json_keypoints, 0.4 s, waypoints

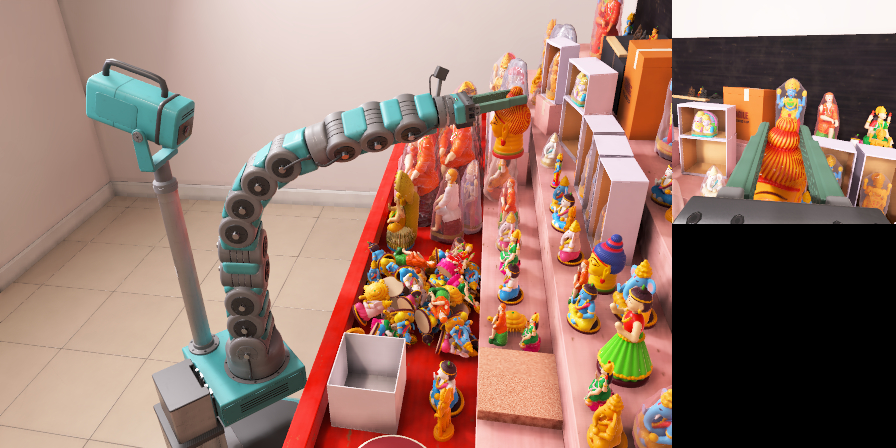R 588 -370 451, 87 -49 12, -49 -87 -1, 37. Camera -332 -1190 851, 43 76 -50, 85 -53 -7
{"arm": {"points": [483.8, -311.6, 436.3, 601.5, -345.2, 451.2, 573.9, -394.7, 450.5]}}

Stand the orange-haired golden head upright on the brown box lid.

{"arm": {"points": [390.1, -392.0, 399.9, 483.2, -467.2, 413.7, 469.0, -482.0, 413.4]}}
